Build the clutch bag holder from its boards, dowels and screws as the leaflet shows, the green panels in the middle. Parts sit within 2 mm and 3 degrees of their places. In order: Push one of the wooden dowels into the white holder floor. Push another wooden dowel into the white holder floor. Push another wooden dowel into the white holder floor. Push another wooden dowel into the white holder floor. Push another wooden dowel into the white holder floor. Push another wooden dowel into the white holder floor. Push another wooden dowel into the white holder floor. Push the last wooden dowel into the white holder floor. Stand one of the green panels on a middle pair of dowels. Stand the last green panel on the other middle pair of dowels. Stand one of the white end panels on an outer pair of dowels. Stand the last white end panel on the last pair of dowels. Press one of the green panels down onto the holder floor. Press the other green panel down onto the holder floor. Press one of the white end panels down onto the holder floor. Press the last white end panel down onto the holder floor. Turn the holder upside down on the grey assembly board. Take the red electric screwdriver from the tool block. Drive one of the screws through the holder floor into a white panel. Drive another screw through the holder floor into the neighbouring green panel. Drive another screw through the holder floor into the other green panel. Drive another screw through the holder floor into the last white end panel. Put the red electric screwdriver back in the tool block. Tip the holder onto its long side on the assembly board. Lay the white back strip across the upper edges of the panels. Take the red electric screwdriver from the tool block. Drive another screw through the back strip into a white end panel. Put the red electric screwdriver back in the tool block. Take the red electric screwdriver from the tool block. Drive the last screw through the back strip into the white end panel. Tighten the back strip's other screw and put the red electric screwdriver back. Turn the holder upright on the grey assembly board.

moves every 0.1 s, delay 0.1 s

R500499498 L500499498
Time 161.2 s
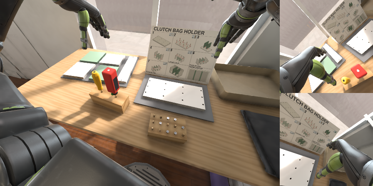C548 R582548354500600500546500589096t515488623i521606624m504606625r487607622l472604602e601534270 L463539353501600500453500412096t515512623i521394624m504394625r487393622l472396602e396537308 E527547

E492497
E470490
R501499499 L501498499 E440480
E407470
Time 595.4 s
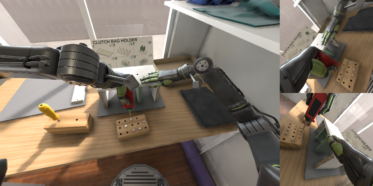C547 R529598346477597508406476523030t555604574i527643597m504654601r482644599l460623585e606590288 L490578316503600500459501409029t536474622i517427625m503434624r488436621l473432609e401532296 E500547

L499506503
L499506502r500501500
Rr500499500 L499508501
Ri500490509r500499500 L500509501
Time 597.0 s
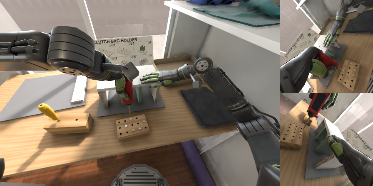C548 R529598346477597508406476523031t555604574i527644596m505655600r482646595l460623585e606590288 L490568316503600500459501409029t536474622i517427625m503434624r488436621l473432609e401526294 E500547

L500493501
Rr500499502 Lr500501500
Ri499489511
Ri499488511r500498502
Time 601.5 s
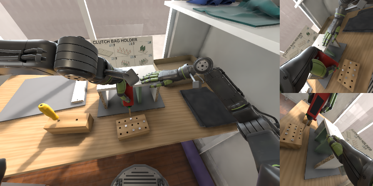C548 R529598346477597508406476523030t555604574i527643597m504654601r483644597l460623585e606590288 L490575317503600500459501409029t537474622i517427625m503434624r488437621l473432609e401530296 E500547

Rr500498503 Lr500499500
Rr500499502
Rm501471523r500498503 L500502500
Rr500497504 L500506498
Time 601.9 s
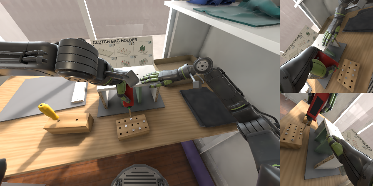C548 R529598346477597508406476523030t555604574i527643597m504654601r482645597l460623585e606590288 L490576317503600500459501409029t537474622i517427625m503434624r488436621l473432609e401531296 E500547

Ri500490511 L500508498r500501500
L500507500
Ri499489511r500497503 L500506502
Ri499485514r500498502 L499506502
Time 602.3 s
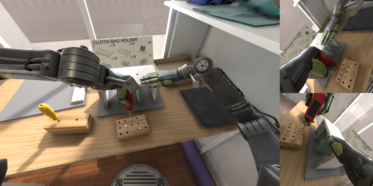C547 R529598346477597508406476523030t555604574i527643597m504654601r482645598l460623585e606590288 L490579316503600500459501409029t537474622i517427625m503434624r488437621l473432609e401532296 E500547

Ri500490510 L499506502r500499500
Ri500487512m502471523r500497503 L500508502
Ri500488511 L500508502
L499506501
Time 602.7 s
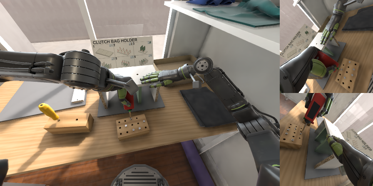C547 R529598346477597508406476523030t555604574i526643597m504654601r482645598l460623585e606590288 L490580316504600500459502409029t537474622i516427625m503434624r488436621l473432609e401533297 E500547

Ri500490509 Lr500501500
hold
L500503501
L500499501
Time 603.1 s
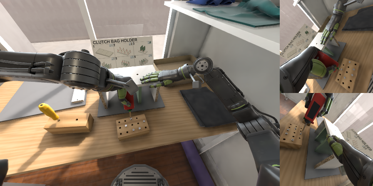C547 R529598346477597508406476523030t555604574i526643597m504654601r482645597l460623585e606590288 L490580316504600500459502409029t537474622i516427625m503434624r488437621l473432609e401533297 E500547

Rr501498503 L500493501r500499500e502493498
Ri500490509 L500486501e501489496
L500479501
Ri500490510r500498502 L500474501
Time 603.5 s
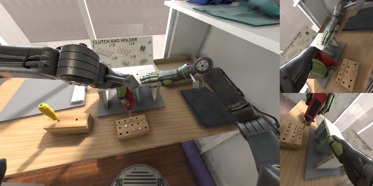C548 R529598346477597508406476523030t555604574i527643596m505655600r483645597l460623585e606590288 L490575316503600500459501409029t537474622i516427625m503434624r488436621l473432609e401529295 E500547

Rr500499501 L500474502r500501500
Rr500498501 L500477502
Rr500497502 L500484501
Rr500497503
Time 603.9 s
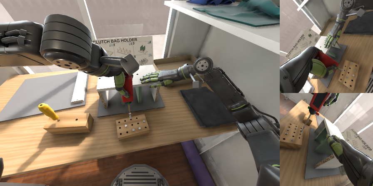C548 R529598346477597508406476523030t555604574i527644596m505655600r483645597l460623585e606590288 L490566316503600500459501409029t537474622i516427625m503434624r488437621l473432609e401526294 E500547

Rr500498503 L500498502m501504498r500499500
hold
Rm502470524r500497504
L500491504500499500500
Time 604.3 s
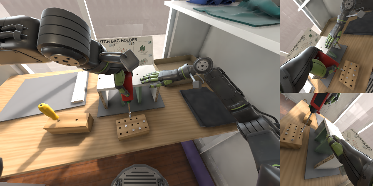C548 R529598346477597508406476523030t555604574i527643597m505655600r483645597l460623585e606590288 L490565316503600500459501409029t537474622i517427625m503434624r488436621l473432609e401525294 E500547

L501479509m500505498r500501500
Rr500497503 L502468518500498500500
Ri499490511 L503461527500497500500e512484500
Rm501470524 L504458533500497500500e515483502
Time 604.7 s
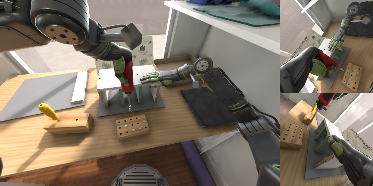C548 R529598346477597508406476523031t555604574i527644597m505655600r483645597l460623585e606590288 L491553323503600500461501408029t537474622i517427625m503434623r488437621l473432609e405521294 E500547

L504460536500497500500r500499500e518485504
Ri499489511 L504463540500496500500
Ri499488511 L504466543500496500500
L505470546500496500500
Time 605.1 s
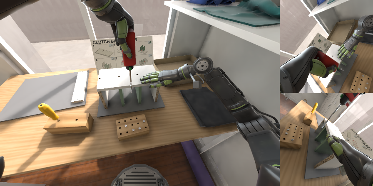C548 R529598346477597508406476523030t555604574i527644597m504655600r482645597l460623585e606590288 L493536339503600499466500406029t537474622i517427625m503434623r488436621l473432609e414515296 E500547

Ri500490510r500497504 L505476548501496500500m501504499r500501500
L505484550501496500500
L505493552501496500500e532498511
Rr500497502 L505503544501496500500e526501509
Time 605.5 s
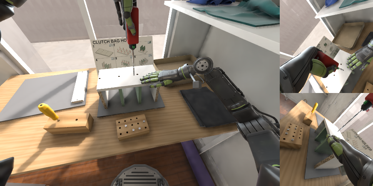C548 R529598346477597508406476523031t555604574i527644597m504655600r482645597l460623585e606590288 L495529357503600499471500404029t537474622i517427625m503434624r488437621l473432609e424513300 E500547

Rr499498502 L503511531501496500500m500505498r500499500
Ri499490510r499496503 L501512517501497500500
hold
hold
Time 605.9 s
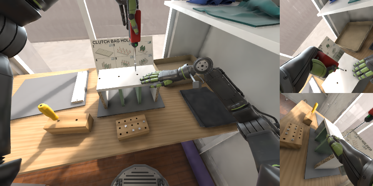C548 R528598346477597508406476522031t555604574i527644597m505655600r482645597l460623585e606590287 L496533369502600500475500403029t537474622i517427625m503434624r488436621l473432609e433515303 E500547

Rr499497503 Lr500501500
Rr500498503 L499499501
L500500501
L502502498
Rr500496505 L505505495r500499500
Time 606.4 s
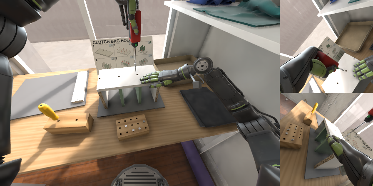C548 R528598346477597508406476522031t555604574i527644597m504655600r482645597l460623585e606590287 L497533368503600501475501403029t537474622i517427625m503434624r488437621l473432609e432515304 E500547

Ri499489510 L505506495
L504506497
L501506499
L500507500r500501500
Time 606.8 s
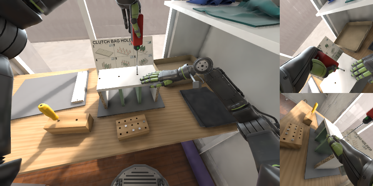C548 R528598346477597508406476523030t555604574i527643597m504655600r482645597l460623585e606590287 L499536366503600501475501403029t537474622i517427625m503434624r488436621l473432609e432516304 E500547

L499506500
Ri499489511 L499505501
hold
L500500501r500499500
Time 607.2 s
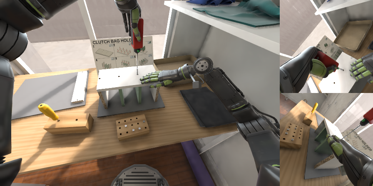C548 R528598346477597508406476523030t555604574i527643597m504655600r482645597l460623585e606590287 L499539366502600501475501403029t537474622i517427625m503434624r488437621l473432609e431518305 E500547

hold
hold
hold
hold
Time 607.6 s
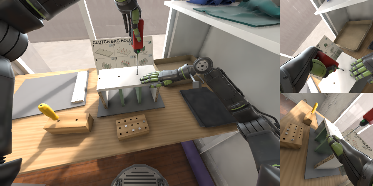C548 R528598346477597508406476523030t555604574i527643597m504655600r482645597l460623585e606590287 L499539366502600500475501403029t537474622i517427625m503434624r488436621l473432609e431518305 E500547

L499499500r500501500
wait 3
L499502501t496463484i503524493m501507497r500499500
Rr500496504 L499505500t496460482i503525493m501508497
L499507500t496458480i503529491m501511496r500505499l500504500
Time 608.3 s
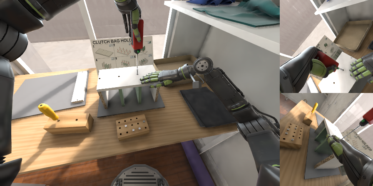C548 R528598346477597508406476523030t555604574i527643597m504655600r482645597l460623585e606590287 L499540366502600501475501403028t537474622i517427625m503434623r488436621l473432609e430518305 E500547

L499506501r500505499
L499504501
L499505501r500503499
hold
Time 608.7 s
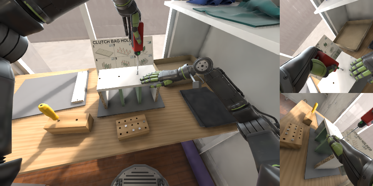C548 R529598346477597508406476523030t555604574i527643597m504655600r482645597l460623585e606590288 L499541366503600501475502403027t539473622i517427625m503435623r488441620l472435609e429519305 E500547

Rr501496504 L500506502r500500501
hold
L500507501r500496501
Lr500496501
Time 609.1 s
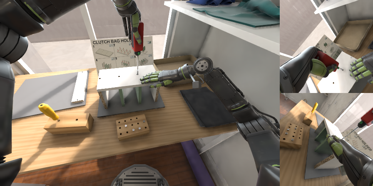C547 R528598346477597508406476523030t555604574i526643597m504655600r482645597l460623585e606590288 L499542366503600501476502403026t539473621i517427625m503436623r488441621l472436609e429519305 E500547

Rr501496505 L500507501
Ri500489511 L500507502r500503499
L500507502
Rr501496504 L501508501
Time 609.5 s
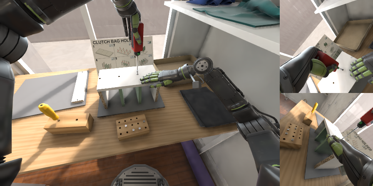C547 R529598346477597508406476523030t555604574i527643597m504655601r482645598l460623585e606590288 L498542366503600501476502403026t540473621i517427625m503436623r488440621l472436609e429519305 E500547

Lt493459481m501509497r500499500
L500507501
L500508501
Lr500501500
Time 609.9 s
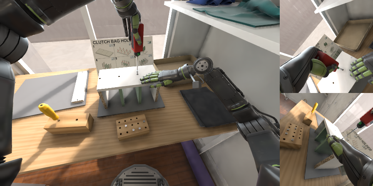C547 R529598346477597508406476523030t555604574i527643597m504654601r482645598l460623585e606590288 L498543366502600502476502403026t540473621i517427625m503436623r488440620l472436609e429519305 E500547

L501508501
hold
L501508501r500499500
hold
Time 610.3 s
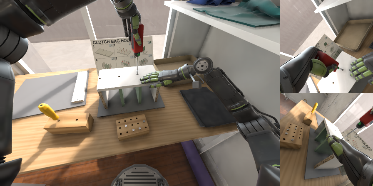C547 R529598346477597508406476523030t555604574i527643597m504654601r482645598l460623585e606590288 L498543366503600502477502403026t540473621i517427625m503436623r488441620l472436609e429520305 E500547

L501508501
Lr500501500
L500508501
Rr501497504 L500508501
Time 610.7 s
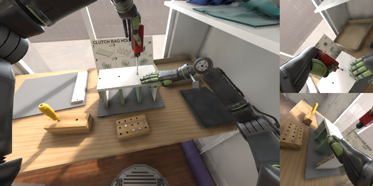C547 R529598346477597508406476523030t555604574i527643597m504654601r482645598l460623585e606590288 L498543366502600502477502403026t540472621i517427625m503436623r488441620l472436609e429520305 E500547

L501509501m501509496r500499500
hold
L501509501
Rr501497503 Lr500501500
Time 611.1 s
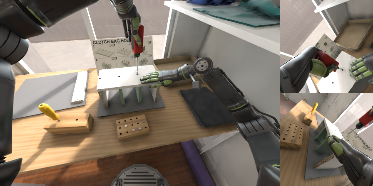C547 R529598346477597508406476523030t555604574i527643597m504655601r482645598l460623585e606590288 L498544366503600502477502403026t540472621i517427625m503436623r488440620l472436609e429520306 E500547

Ri500490510 L501509501
L501509501
L501509501t491460482r500499500
L501510501
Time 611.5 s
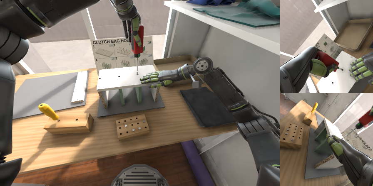C547 R529598346477597508406476523030t555604574i527644597m504655601r482645597l460623585e606590288 L498544366503600502477502403026t540472621i517427625m503437623r488441620l472436609e429520306 E500547

hold
L501510502r500501500
L501510502
L501510501
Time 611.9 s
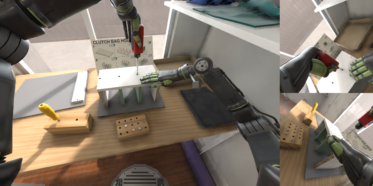C547 R529598346477597508406476523030t555604574i527644597m504655601r482645597l460623585e606590288 L498545367503600502478502403026t540472621i517427625m503437623r488441620l472436609e429520306 E500547

Ri500489510 L501510501r500499500
L501511501
hold
Lt490460482r500501500
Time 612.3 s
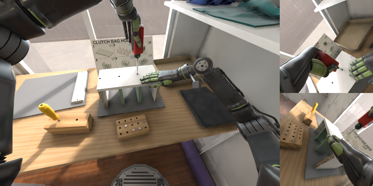C547 R529598346477597508406476523030t555604574i527643597m504655601r482645597l460623585e606590288 L498545367503600502478502403025t540472621i516427625m503437623r488440620l472436609e428520306 E500547

Ri500489511 L501511502e497503500
Le497503500
L501511501r500499500
Ri500489510 L501511501
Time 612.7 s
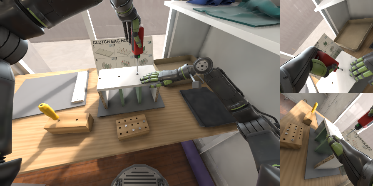C547 R529598346477597508406476523030t555604574i527643597m504655601r482645597l460623585e606590288 L498545367503600502478502402025t540472621i516427625m503437623r488441620l472436609e428520306 E500547

L501511501
Ri500490510 L501512502t489460482r500501500
Ri500489511
L501512501
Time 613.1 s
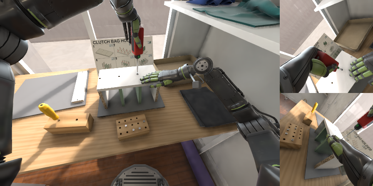C547 R529598346477597508406476523030t555604574i527643597m504655601r482645597l460623585e606590288 L499546367503600502478502402025t540472621i516427625m503437623r488441620l472436609e428520306 E500547

Ri500489511 Lr500499501
L501512502
L501512502r500497501
Rm502470523
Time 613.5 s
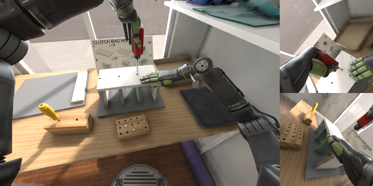C547 R529598346477597508406476523030t555604574i527643597m504655601r482645597l460623585e606590288 L499546367503600502478502402025t540472621i516427625m503437623r488440621l472436609e428520306 E500547

L501512501
L501512501t488459482r500501499
Ri500490510 L501512501
L501512502m502509497r500503499
